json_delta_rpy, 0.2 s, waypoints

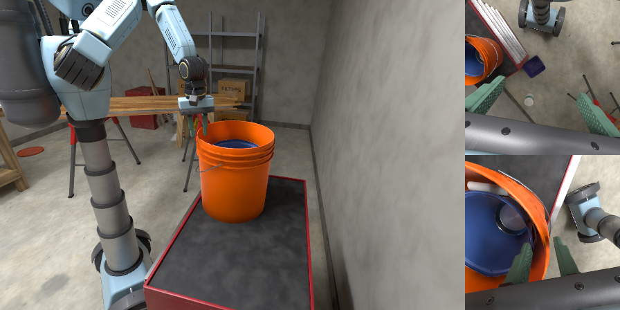R 324 -331 332, 4 -1 -100, -97 23 -4, 34. L 288 80 759, 0 0 -100, 0 100 0, 110. Camera 26 -1038 628, 47 76 -45, 86 -52 3

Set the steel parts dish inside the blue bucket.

{"right": {"position": {"x": 0.1, "y": 0.6, "z": -35.5}, "rotation": {"roll": -0.2, "pitch": 0.0, "yaw": 0.1}}, "left": {"position": {"x": 1.0, "y": 0.1, "z": -0.3}}}
